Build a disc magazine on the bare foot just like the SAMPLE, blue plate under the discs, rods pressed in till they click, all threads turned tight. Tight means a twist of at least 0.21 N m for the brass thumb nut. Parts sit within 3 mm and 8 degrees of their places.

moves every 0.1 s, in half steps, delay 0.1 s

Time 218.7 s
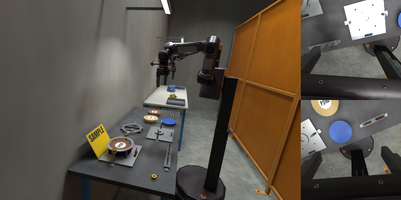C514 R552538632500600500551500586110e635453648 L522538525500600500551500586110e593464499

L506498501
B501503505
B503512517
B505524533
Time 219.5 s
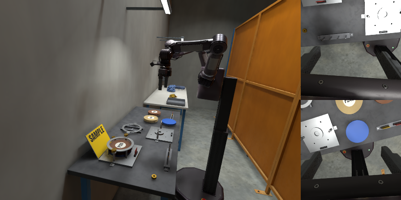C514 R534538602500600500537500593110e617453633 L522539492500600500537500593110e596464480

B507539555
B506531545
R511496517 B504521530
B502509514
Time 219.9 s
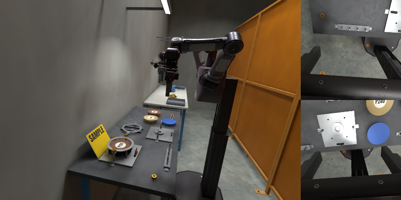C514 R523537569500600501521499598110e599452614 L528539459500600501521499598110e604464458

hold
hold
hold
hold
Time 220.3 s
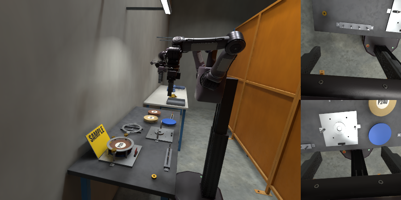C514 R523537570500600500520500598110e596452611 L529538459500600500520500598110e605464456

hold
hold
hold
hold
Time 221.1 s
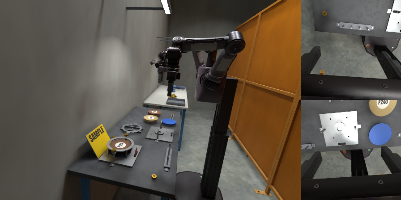C514 R522537569500600500520500598110e596452610 L529538458500600500520500598110e605464456

E426508
E398511
E383512
E385512
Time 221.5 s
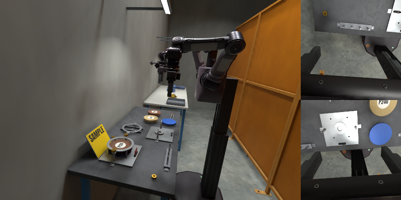C514 R522537568500600500520500598110e596453610 L529538457500600500520500598110e605464456

L504498503 E405509
E438506
hold
hold
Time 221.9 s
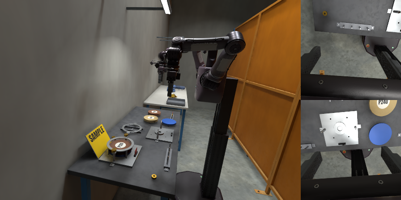C514 R522537568500600500520500598110e596453610 L529538458500600500520500598110e605464456

hold
hold
hold
hold
R512512518500520500460 L508516509500506500460
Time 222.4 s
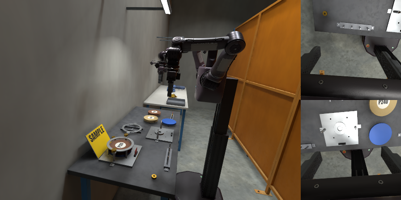C514 R522537568500600500520500598110e596453610 L529538458500600500520500598110e605464456

R524526538500544500460 L512538516500514500460
R535538558500566500460e487508566 L516560525500520500460
R540548571500584500460e467524603 L522576534500526500500
R544556581500592500460e456544622 L522584538500530502500
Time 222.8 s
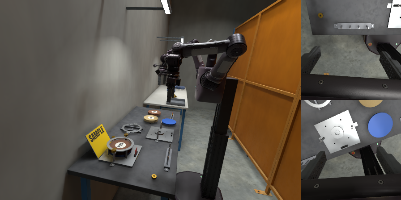C514 R528544577500600500557500582086e595453619 L531549461501600500532500595104e606468452

R546556584500594500460e475546612 L522588538500530502460
R546556584502594500460 L522590536500528500460
R548556580502592500472 L524588534500528500463
R549556578500592500500 L525590533500528500500
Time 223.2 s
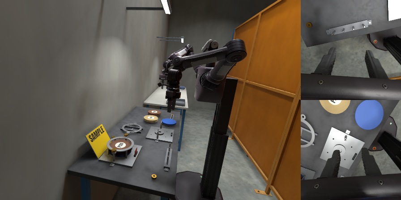C514 R537557596500600500597500524031e591462644 L535569470501600500553499585046e604475446

R548556580500594500500 L524590536500528502500
R546556582500594500500e519558582 L522588536500530502500e452530486
R546558582500592500500e525562579 L522588534498530500500
R544558583500592500500e537558568 L518586529498528500500
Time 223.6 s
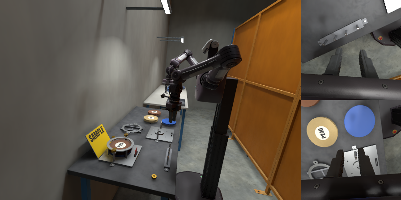C514 R547570613500600499589500454025e595473664 L540590477501600500570500571031e595482441

R546556582502594500500e543556560 L515580521500526502500
R547554578502594500500e548574563 L513570514500522502500
R547556578500592500500 L510564508500516500500
R545562576500592500500 L505562505500508500500
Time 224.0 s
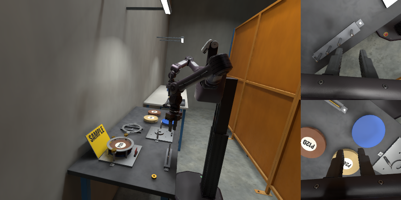C514 R556583631500600499535499406025e605488679 L543608481500600500582500557031e585493438

R539566569500594500500 L505560503
R530566553502594500500e538574527 L504552501
R522564536502592500500e524566517 L502538500
R513566522502592500500e506550509 L502520498
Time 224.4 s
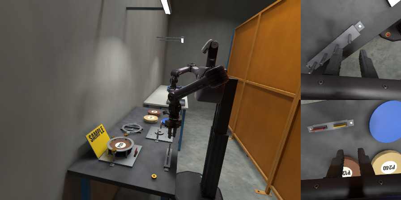C514 R564598645500600499464499407025e618506688 L543620482500600500584500555031e581507435

R507566513500592500500e495538503
R505556505500594502500e490526500
R504542501500594502500
R502522500500594500500
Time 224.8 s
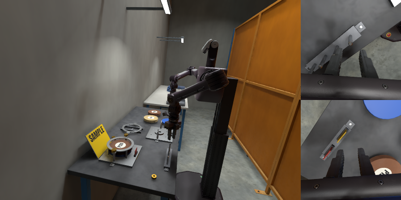C514 R565612647500600500411500454025e619515690 L543622482500600500584500555031e581511434

R502506500500590500500
R502500500500572500500
R502498500500552500500
R502498500500528500500
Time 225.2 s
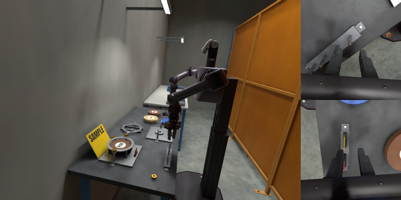C514 R565614647500600500401500513025e619517690 L543622482500600500584500555031e581511434

hold
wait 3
R502498500
R504498499 L504498499
hold
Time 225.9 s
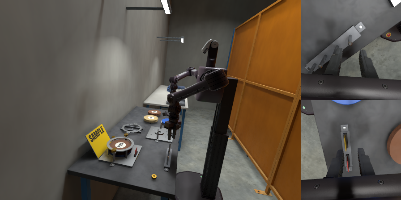C514 R565613647500600500402500520025e619517690 L543622482500600500584500555031e581511434

hold
L503498497
hold
L502506500
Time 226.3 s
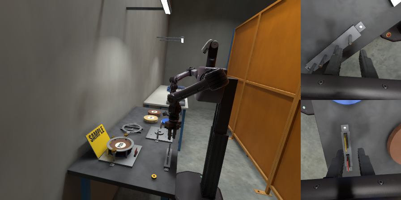C514 R565613647500600500402500520025e619517690 L543622482500600500584500555031e581510434

L502520502
R502498500 L500534500
L500542498e531600491
L500544498
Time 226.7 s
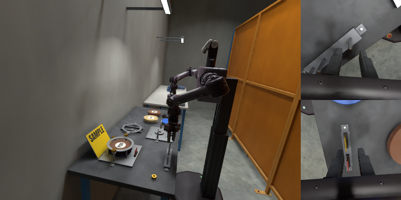C514 R565613647500600500402500520025e619517690 L543628482500600500584500555031e583520433

L500542502
L504538501
L502530502
L502520500
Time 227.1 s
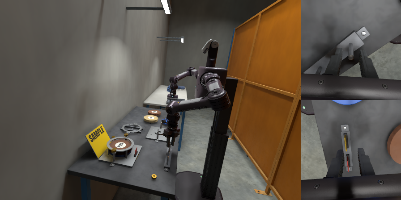C514 R565613647500600500402500520025e619517690 L543637482501600500584500555031e588536433

hold
L502500500
L502498500500500500470
hold
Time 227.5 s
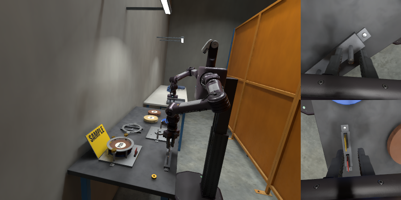C514 R565613647500600500402500520025e619517690 L542639482500600500584500555031e589539434

hold
hold
hold
hold
hold
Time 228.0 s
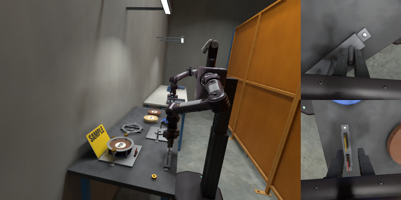C514 R565613647500600500402500520025e619517690 L542639482501600500584500555010e589539434

hold
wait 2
Le496496499
Le487484499
Le484480499
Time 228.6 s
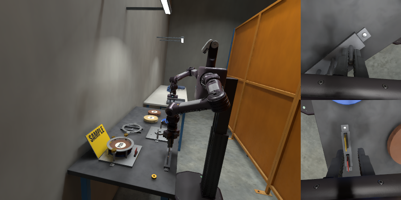C514 R566613647500600500402500520025e619517690 L542639482500600500584500555009e589538434

L502500502e484482499
Le484484501
hold
Le492492500
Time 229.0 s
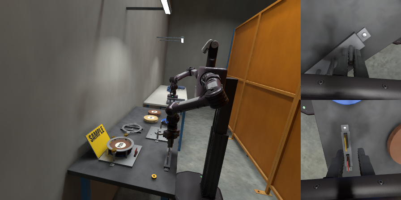C514 R565613647500600500402500520025e619517690 L542639482500600500584500555009e585533433

hold
Le492492500
hold
Le490494502
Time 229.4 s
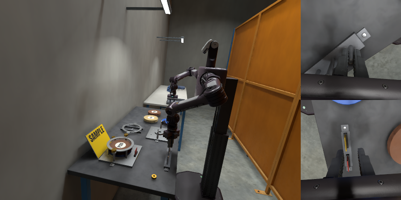C514 R565613647500600500402500520025e619517690 L542639482500600500584500555009e583531433

hold
hold
Le494494499
hold
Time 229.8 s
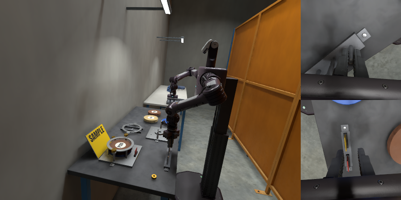C514 R565613647500600500402500520025e619517690 L542639482500600500584500555009e582530434

hold
Le490494500
hold
hold
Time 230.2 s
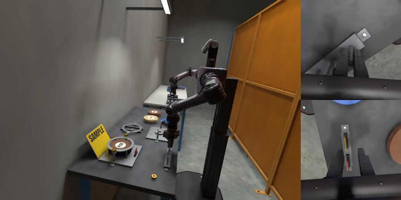C514 R565613647500600500402500520025e619517690 L542639482500600500584500555009e581528434

Le494496499
hold
Le492496500
hold
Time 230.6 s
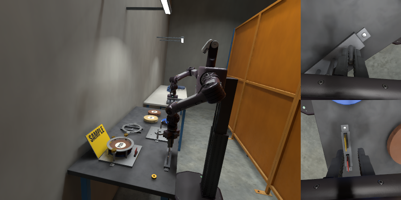C514 R565613647500600500402500520025e619517690 L542639482500600500584500555009e580527434

Re495500497 Le490492502
L502486500
L502466500
L502444500
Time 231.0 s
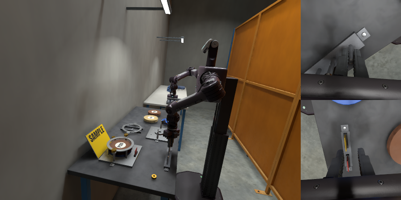C514 R565613647500600500402500520025e619517690 L542637482500600500584500555009e580525434

L502426500
L501418504e527490492
Re494494499 L500418510e515496495
L492430530
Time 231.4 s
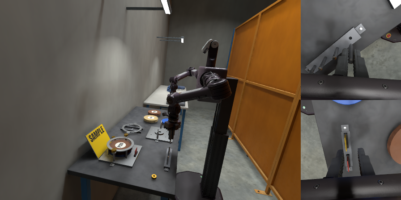C514 R566613647500600500402500520025e619517690 L542620483500600500584500555009e586522432

L480452561
L473474585
Re498500498 L469490596e390498548
L470498598e388492561
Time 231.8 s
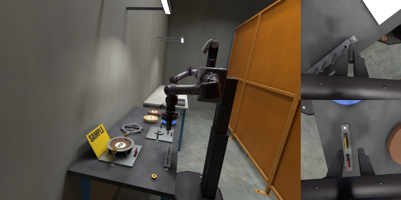C514 R565613647500600500402500520025e619516690 L538611498501600500584499555009e576524435

L470498598e396488567
Re500504500 L474498600e402478580
L472496598e410464588
Re492492500 L471498596e424468594
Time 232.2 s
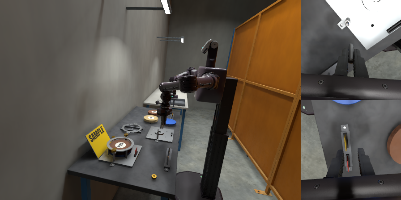C514 R565613647500600500402500520025e619517690 L530611520501600500584500555009e552521451

L471498596e436484591
L471498596e446494591
L471500596e454496593
L471500596e462486602
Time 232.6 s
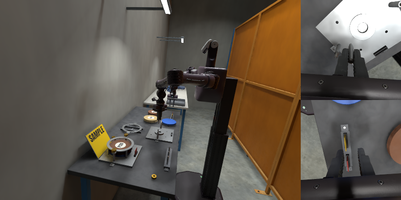C514 R565613647500600500402500520025e619516690 L523611541501600500584500555009e537516472

L471500594e471486602
L476510581
L483530557
L491544533
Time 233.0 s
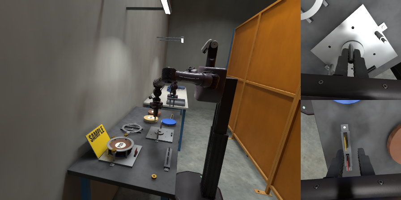C514 R565613648500600500402500520025e619516690 L517614561501600499584500555009e530515493

L497552513
L498556502
L502556500
L502552498
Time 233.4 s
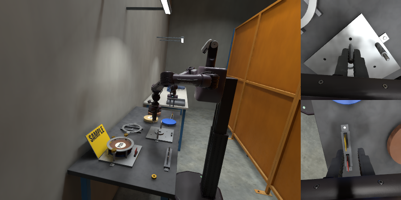C514 R565613647500600500402500520025e619516690 L516626565501600500584500555009e529522500

L502542498
L502528498
hold
L503500495
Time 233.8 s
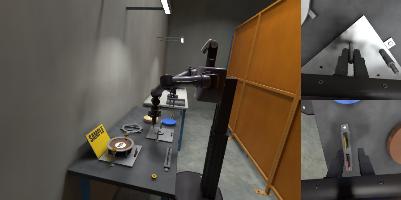C514 R565613648500600500402500520025e619516690 L516634565501600500584500555009e529527502

hold
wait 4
L501498496
hold
L502498498
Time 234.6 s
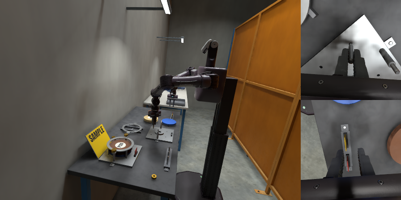C514 R565613648500600500402500520025e619516690 L516634564501600500584500555009e529528502

hold
L502500498
L503504497
L505508495
L503508495
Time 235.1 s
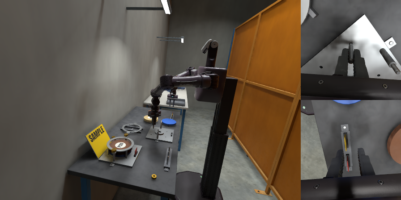C514 R565613648500600500402500520025e619516690 L516634564501600500584500555009e529528502

L501508496
L502510498
L502510498
L502508498
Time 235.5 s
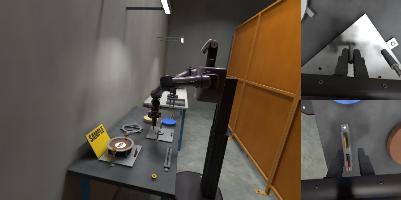C514 R565613648500600500402500520025e619516690 L516637564501600500584500555009e530529502

L502508498
L502508498
L502508498
L502512498
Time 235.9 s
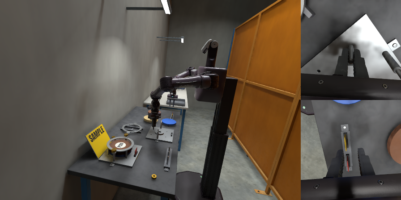C514 R566613648500600500402500520025e619516690 L516639564501600500584500555009e530530502

L502516498
hold
L502510498
L502506498500500500500
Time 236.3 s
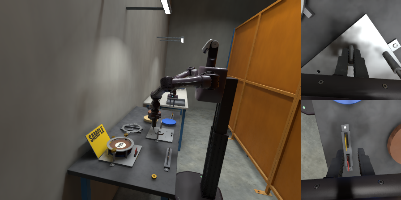C514 R566613647500600500402500520025e619516690 L516639564500600500584500555009e530531502

L502502498
L502498498
L502496498
L502492498
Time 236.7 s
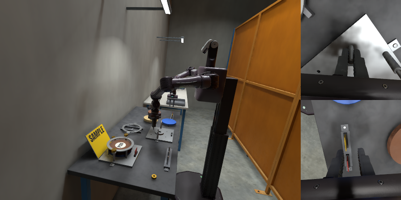C514 R565613648500600500402500520025e619516690 L516639564500600500584500555009e530531502

hold
hold
L503498497
hold
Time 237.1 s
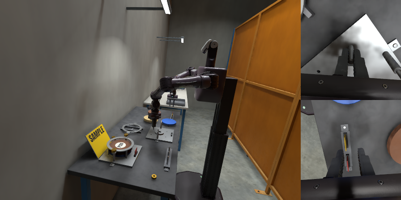C514 R565613648500600500402500520025e619516690 L516639564500600500584500555009e530531502

hold
hold
L502498498
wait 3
L502498498500500500521
hold
hold
